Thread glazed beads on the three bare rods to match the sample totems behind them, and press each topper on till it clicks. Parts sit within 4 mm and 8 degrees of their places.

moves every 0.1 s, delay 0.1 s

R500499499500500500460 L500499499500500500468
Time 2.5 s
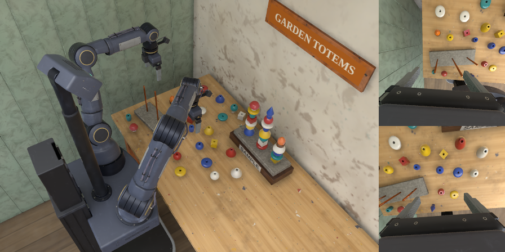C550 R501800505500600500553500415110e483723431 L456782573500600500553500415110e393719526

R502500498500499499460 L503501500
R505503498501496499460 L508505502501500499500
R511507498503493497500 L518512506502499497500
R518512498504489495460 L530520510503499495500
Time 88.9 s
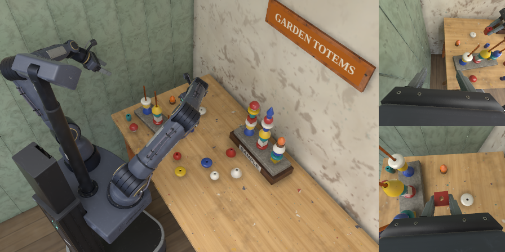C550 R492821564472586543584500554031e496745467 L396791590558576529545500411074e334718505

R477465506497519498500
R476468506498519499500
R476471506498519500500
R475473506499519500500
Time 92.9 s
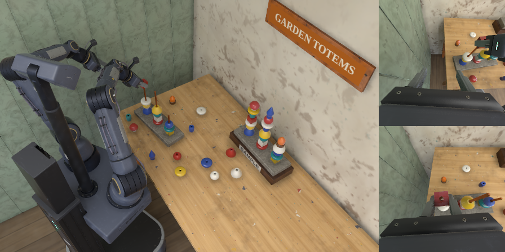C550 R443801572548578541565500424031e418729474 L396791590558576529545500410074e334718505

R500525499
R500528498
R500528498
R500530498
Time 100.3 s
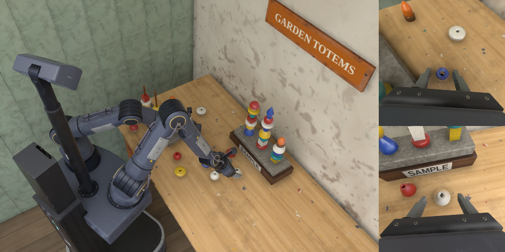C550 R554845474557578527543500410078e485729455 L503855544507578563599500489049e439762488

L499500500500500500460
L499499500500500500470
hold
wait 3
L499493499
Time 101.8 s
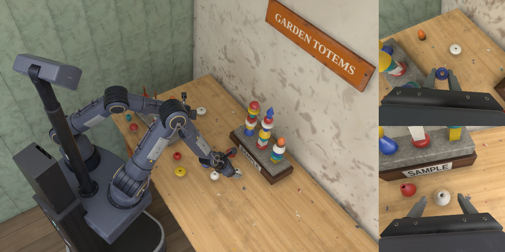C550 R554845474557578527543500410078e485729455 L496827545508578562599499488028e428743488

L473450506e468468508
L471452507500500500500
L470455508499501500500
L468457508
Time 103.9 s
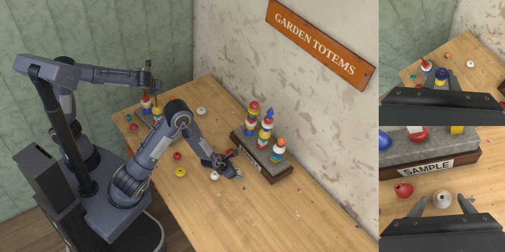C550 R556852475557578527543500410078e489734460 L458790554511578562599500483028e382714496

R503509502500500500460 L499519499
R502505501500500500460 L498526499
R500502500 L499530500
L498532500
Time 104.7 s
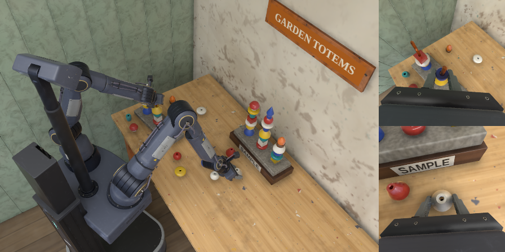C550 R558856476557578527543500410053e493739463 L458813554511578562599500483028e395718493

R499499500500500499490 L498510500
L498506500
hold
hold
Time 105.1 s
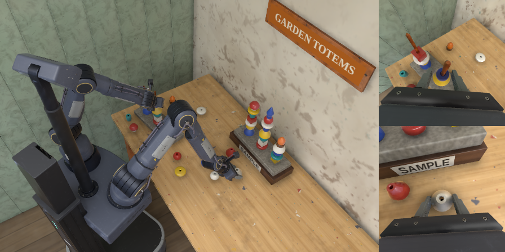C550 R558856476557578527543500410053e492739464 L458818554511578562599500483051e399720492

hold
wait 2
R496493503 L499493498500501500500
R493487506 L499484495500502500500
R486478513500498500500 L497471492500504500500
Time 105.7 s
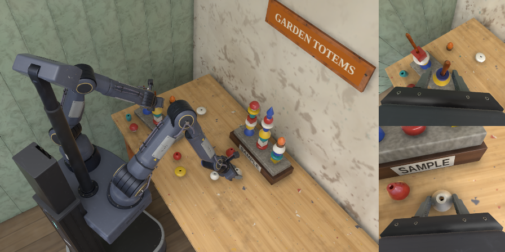C550 R558855476557578527543500410053e492738463 L458817554511578562598500483051e398720492

R479472519500497500500 L496460491499506500500
R472468526500494500500 L496454491498508501500
R467468531500492500500 L495453493497510501504
R466471532500490499500 L494460497496513501500
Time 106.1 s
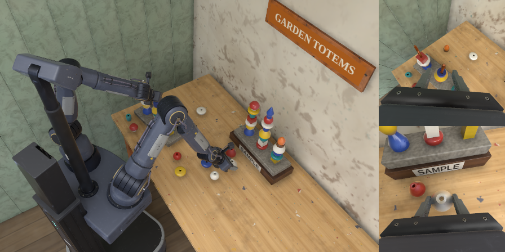C550 R550845484556578530547500412053e482730461 L458802550516579560597500474051e384715495

R464473534500489499500 L494468500496515501500
R462476534500489500500 L493477503496516502500
R461477534501489500500 L492484504497518502500
R461478533500489500500 L491491505497519502500
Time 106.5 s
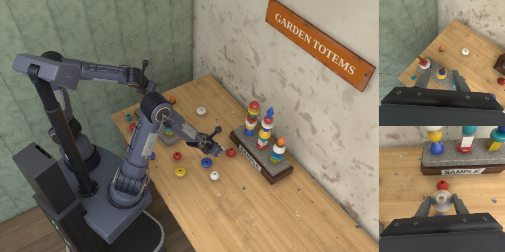C550 R535834498551577537559500420053e469722457 L455788550525582551589500455055e369713502

R460478533500489500500 L490497506498519501500
R459479531500489500500 L490501506498519501500
R458480530500490500500 L489505505499519501500
R457480529500490500500 L489507505499518501500
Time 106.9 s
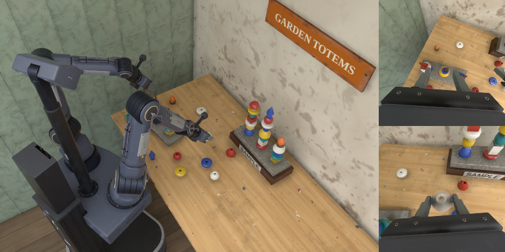C550 R519825511545577545571500430053e458717453 L452786553536585539574500433055e359713508

R455479528500491500500 L488509505500517500500
R454479526500491501500 L488510505500517500500
R453480524500492501500 L487512504500516500500
R454482522500492500500e483497490 L489512504500514500500
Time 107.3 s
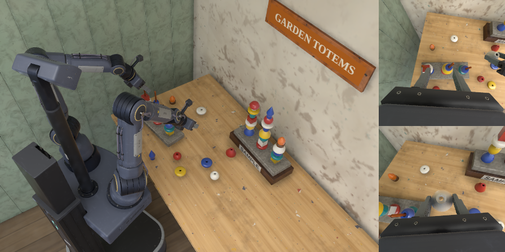C550 R501817523538578550580499440053e448714449 L447790555544585529555500416055e353714511

R453483521500493500500 L488513503500514500500
R458487518500494500500 L488513503500513500500
R465493513500496500500 L488514503500512499500
R476497509501497500500 L489514502501512499500
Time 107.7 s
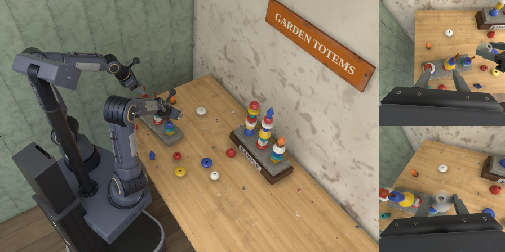C550 R482811532533578553585499448053e440713446 L442796557549585519537500407055e350715512

R484499506 L489515502501512499500
R493500503 L489515502501511499500
L489515502500510499500
L488515502500510499500
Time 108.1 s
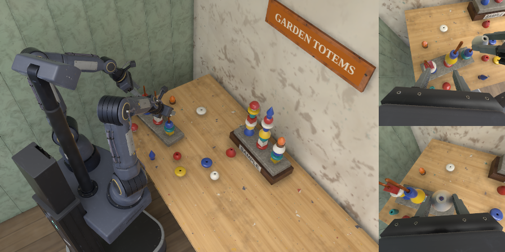C550 R475810535532578555587500450053e436714447 L438802558553584512522500402055e349716514

L488516502500510499500
L488517501501510499500
L487518501501510499500
L486519501500509498500
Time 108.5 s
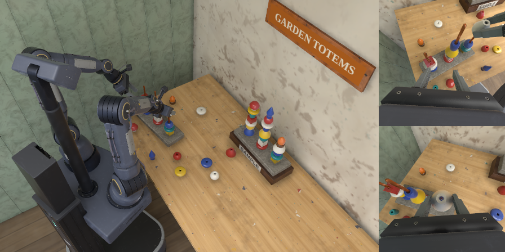C550 R475810535531578555587500450053e436714447 L433809560555583504508500400055e350716516

L486520502500509498500
L486522502500509498500
L485523502500509498500
L484525502500509498500
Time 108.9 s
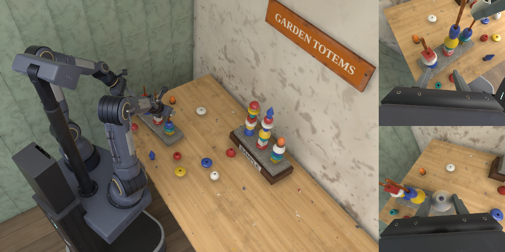C550 R475810535531578555587500450053e436714447 L427818561557582497494500400055e352718521

L483527502500509498500
L481531502500509498500
L481532502500508497500
L482533503500506497500
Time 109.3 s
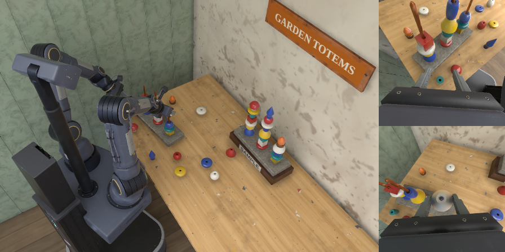C550 R475810535531578555587500450053e436714447 L420830562559580489482499402055e355721530

L484533503500504497500
L488525503e505515521
L493516502
L498507500
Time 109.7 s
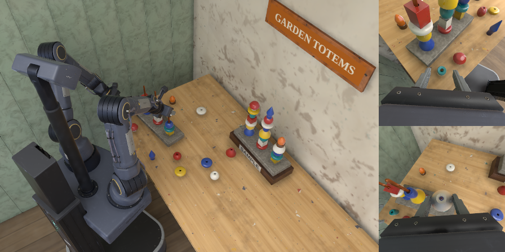C550 R475810535531578555587500450053e436714447 L413843564561578484476500403055e356728541

L499502499500499500500
hold
hold
hold
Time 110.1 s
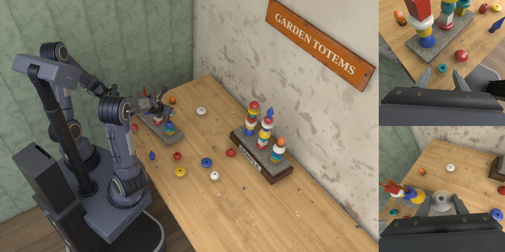C550 R475810535531578555587500450053e436714446 L413845564561578485476500403055e357729543

hold
R500499498 L501499498
R501499497 L502499498
hold
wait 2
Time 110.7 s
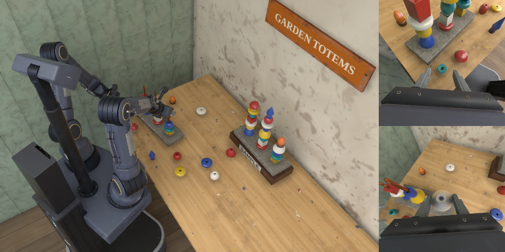C550 R475810535531578555587500450053e437714446 L413845564561578485476500403055e357729543

R500506498 L503505498
R500512498 L506512496
R500515498 L507516496
R500516498 L508517496
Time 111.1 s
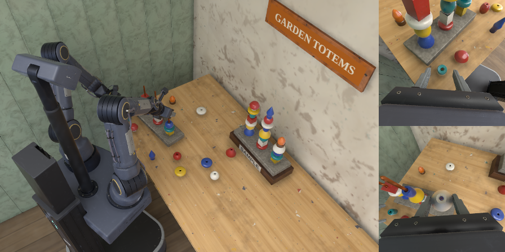C550 R475813534531578555587500450053e436714448 L415847563561578485476500403055e358731545

R499520498 L508516497
R499525498 L508514497500500500460
R500523498 L505510498501500500460
R500517498500500500521 L502505498501500500460
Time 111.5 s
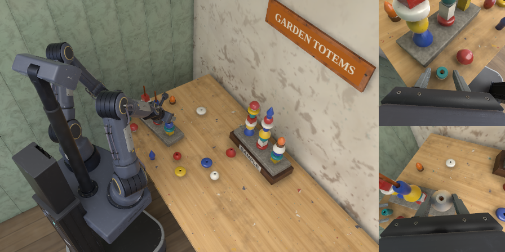C550 R475822534532578555587500450053e432717456 L418854562561578485476500403055e360736551

R500510499
R500505499 L501500498
R500502498 L501500499500500500460
R500500498 L500499499500500500470
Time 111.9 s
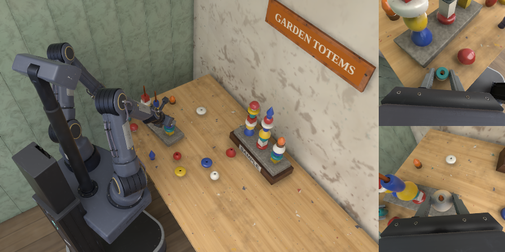C550 R475827534532578555587500450053e431719462 L418855562561578485476500403030e360737552

hold
hold
hold
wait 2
R500493499 L501494497
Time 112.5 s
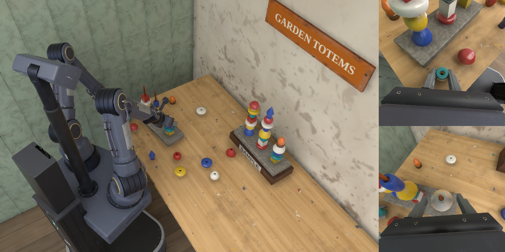C550 R475827534532578555587500450074e431719462 L418855562561578485476500403028e360737552

R501485500500499500500 L501486496
R503476504 L502473495500499500500
R507471510501498500500 L502462494500498500500
R511471517502497499500 L503453495500497500500
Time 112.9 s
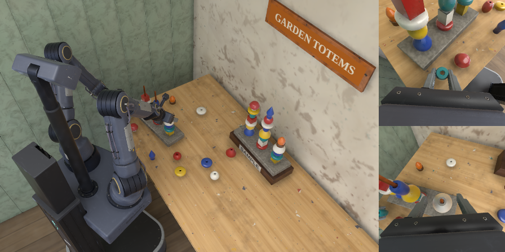C550 R476820536531578555587500451074e434717457 L419848561561578486477500403028e359733547

R515476522502497499506 L504448498499497499500
R521483528502499499500 L506446502499497499500
R527490531501501500500 L508447505500496498500
R532499533501502500500 L511449508500495498500
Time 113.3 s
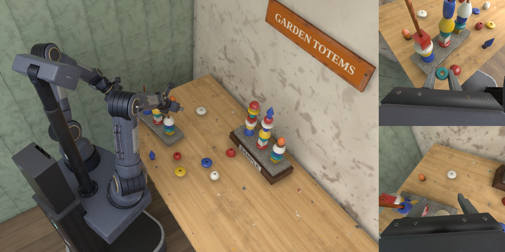C550 R483812546530576557589500454080e443716455 L421827561563577488482500402029e354722531

R537507533501503500500 L514449510500494498500
R538517530500504500500 L518451511499494499500
R538525527500503500500 L522454512499494499500
R536533524500501500500 L527457512500494499500
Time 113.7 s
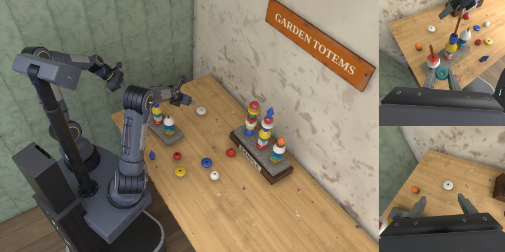C550 R498816560533576556586500449080e453722467 L427807566565576493490500400029e348718520

R533538520500499500500 L530463511500494500500
R528542516500497500500 L529473508500495502500
R524545515500495500500 L526482505500496502500
R517542515500494501500 L520491503501497502500
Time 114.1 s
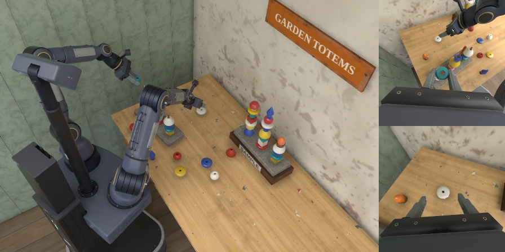C550 R511832568532577556587500451080e466734480 L439793570564577498498499400029e350717519

R511536515500495501500 L513497502
R505524512499497500500 L506500500
R501514509
L499499499500500500500
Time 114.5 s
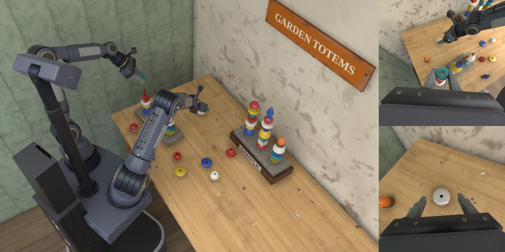C550 R516846574528578556590500456080e477747487 L444792571563578500500500400029e354717521

L500499499
R499499499
hold
hold
hold
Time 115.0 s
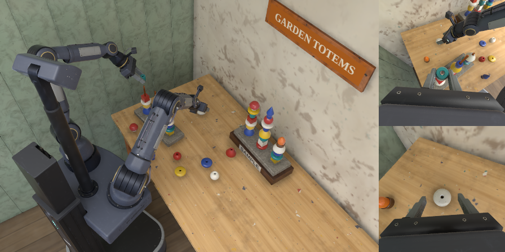C550 R515846575528578556590500456080e477748488 L444792571563578500500500400029e354718521

L499499499
L498499499
hold
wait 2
R502506501 L500506499
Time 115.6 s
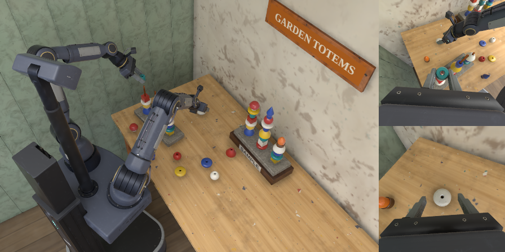C550 R515846575528578556590500456080e477748488 L443792571563578500500500400029e353717521

R503511503 L500512499
R503513504 L500517500
R502510504 L500516500
R501512504 L499516499
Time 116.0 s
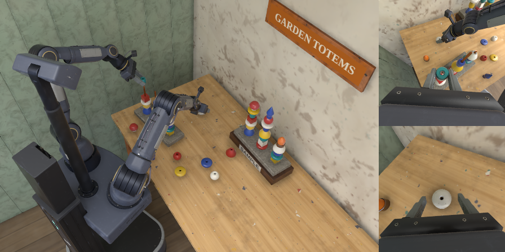C550 R516851577528578556590500456080e478751490 L444798572563578500500500400029e355718522

R502512504500500500460 L499516498e509501505
R502510503500500501460 L500519499500499500500
R502505502501500500460 L500524498
R500502500 L500526499
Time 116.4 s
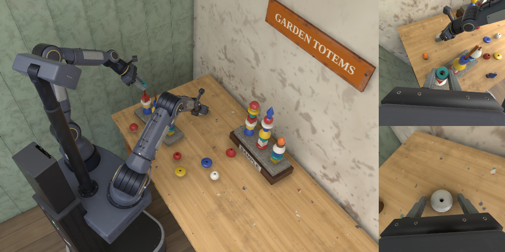C550 R517855578527578556590500456080e479756492 L444806571563578500501500400029e358718524

R499500499500500500460 L499525499
R499499499500500500460 L500520499
R500499499500500500490 L500516499500500500522
R500499499500500500490 L499510499
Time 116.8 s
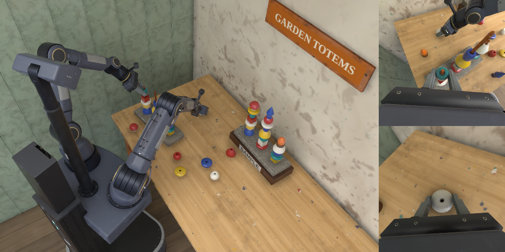C550 R517856579528578557590500456054e479756493 L444815571563578500501500400029e361721529

R500499499500500500490 L499505499
L500501499
hold
hold
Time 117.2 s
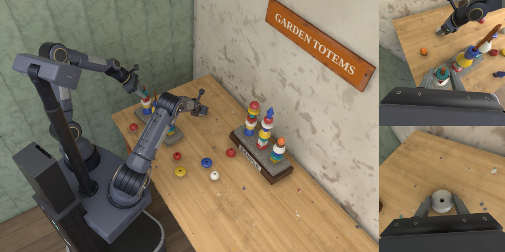C550 R517856579528578556590500456054e479756493 L444818571563578500501500400048e362721531

hold
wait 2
R498493496 L494496498
R495485492500499500500 L487492498500501500500
R489471487 L478487500
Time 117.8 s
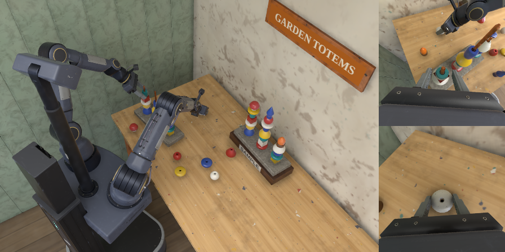C550 R517855578528578556590500456054e479756492 L442817571563578500500500400051e361721531

R485461483500498500500 L473485504
R480454481499497501500 L475489509
R477451481499497501500 L481495514500500500511
R474451484499497501500 L490501519
